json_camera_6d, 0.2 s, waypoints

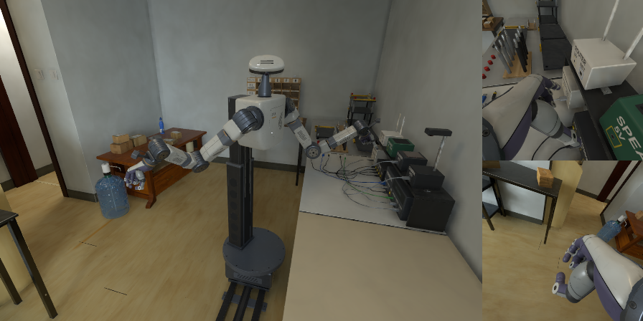R -467 127 1052, -15 98 9, -88 -17 43, 11, tips 17 28 106, 17 66 108, 7 43 74, -10 40 66, -21 39 59. L 893 -104 1622, 60 77 19, -21 38 -90, 71, tips 15 12 123, 15 -106 124, 6 -44 74, -10 -40 66, -21 -39 59. Base. Camera 719, -1 -92 -39
{"right": {"position": [-0.467, 0.127, 1.052], "rotation": [-0.442, 0.019, -0.897, -0.885, -0.174, 0.432], "gripper": 0.011, "thumb": [0.017, 0.028, 0.106], "index": [0.017, 0.066, 0.108], "middle": [0.007, 0.043, 0.074], "ring": [-0.010, 0.040, 0.066], "little": [-0.021, 0.039, 0.059]}, "left": {"position": [0.893, -0.104, 1.622], "rotation": [0.769, -0.508, -0.388, -0.206, 0.378, -0.903], "gripper": 0.071, "thumb": [0.015, 0.012, 0.123], "index": [0.015, -0.106, 0.124], "middle": [0.006, -0.044, 0.074], "ring": [-0.010, -0.040, 0.066], "little": [-0.021, -0.039, 0.059]}, "base": [0.000, 0.000, 0.000]}

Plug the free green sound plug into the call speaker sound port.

{"right": {"position": [-0.467, 0.127, 1.052], "rotation": [-0.443, 0.019, -0.896, -0.884, -0.177, 0.433], "gripper": 0.012, "thumb": [0.017, 0.028, 0.106], "index": [0.018, 0.066, 0.108], "middle": [0.007, 0.043, 0.074], "ring": [-0.010, 0.041, 0.066], "little": [-0.021, 0.039, 0.059]}, "left": {"position": [0.887, -0.100, 1.637], "rotation": [0.789, -0.522, -0.323, -0.120, 0.384, -0.915], "gripper": 0.052, "thumb": [0.015, -0.004, 0.124], "index": [0.015, -0.094, 0.126], "middle": [0.006, -0.044, 0.074], "ring": [-0.010, -0.040, 0.065], "little": [-0.021, -0.039, 0.059]}, "base": [0.000, 0.000, 0.000]}
